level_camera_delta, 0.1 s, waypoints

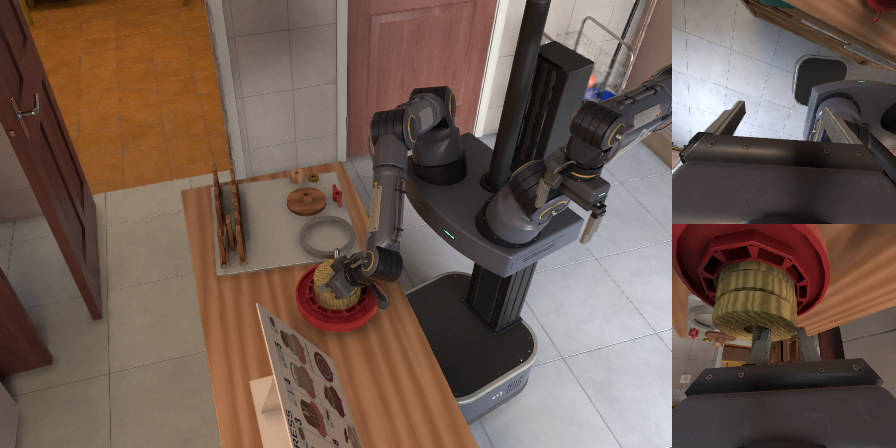R -24 1108 948, -52 74 42, -58 5 -81, 37. L 446 829 871, -1 100 0, -52 0 86, 110. Base. Camera 1233, 0 69 72, 100 0 0

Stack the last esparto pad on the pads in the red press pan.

R500500500500500500504 L499500500500500499500 B501501500
